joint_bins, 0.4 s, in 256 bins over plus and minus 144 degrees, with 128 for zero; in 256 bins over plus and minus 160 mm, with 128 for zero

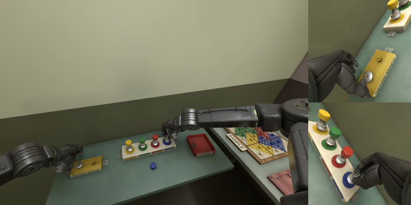R joints 100 58 -118 115 57 -42 50, 517 -200 829, 0 0 -100, 92 39 0, 8, tips 13 28 104, 20 49 105, 5 49 105, -8 35 50, -18 34 45. L joints 82 65 -99 116 56 -47 41, 504 217 817, 0 0 -100, -92 40 0, 23, tips 13 -14 90, 14 -64 92, 5 -37 62, -8 -34 55, -18 -33 50. Torso joints 629. Base. Camera 138 -24 1318, 80 -22 -56, -27 -96 0

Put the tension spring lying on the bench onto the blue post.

128 128 128 128 128 128 128 39 128 122 130 128 132 129 128 132 129 128 128 128 128 128 128 128 128 128 128 128 128 128 75 128 128 128 128 128 128 128 128 128 128 128 128 128 128 128 128 128 128 128
